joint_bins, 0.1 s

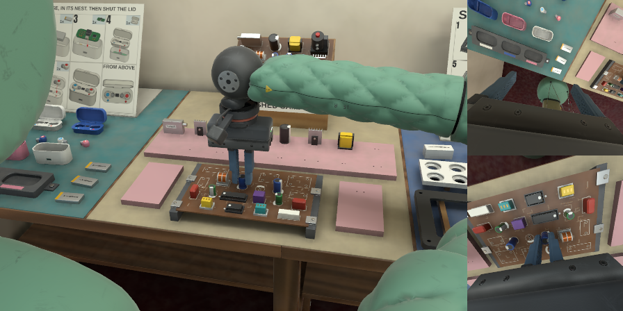R joints 90 45 -86 120 -89 93 82, 654 -123 871, 0 0 -100, 12 99 0, 14. L joints 93 54 -65 111 102 -115 60, 679 293 1086, 0 0 -100, 0 -100 0, 110. Torso joints 504. Camera -57 -213 1350, 85 12 -52, 12 -99 -4

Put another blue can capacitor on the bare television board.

128 128 128 128 128 128 128 68 128 128 128 128 128 128 128 255 128
